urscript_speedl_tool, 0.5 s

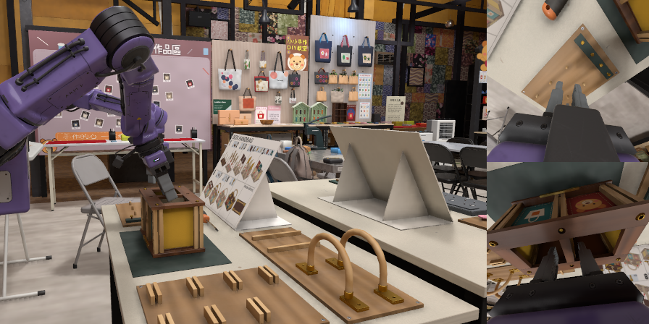R -199 234 1070, 34 93 13, -37 0 93, 40. L -298 245 1352, 1 100 0, -55 0 -83, 22. Base. Camera 363, 0 14 99, 100 0 0

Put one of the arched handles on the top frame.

speedl(in_tool([-0.045, -0.050, -0.030, -0.01, 0.01, -0.19]), a=5) # right
rq_move(146) # right
speedl(in_tool([0.000, 0.000, 0.000, 0.00, 0.00, 0.00]), a=5) # left
rq_move(196) # left
set_base([0.000, 0.000, 0.000])
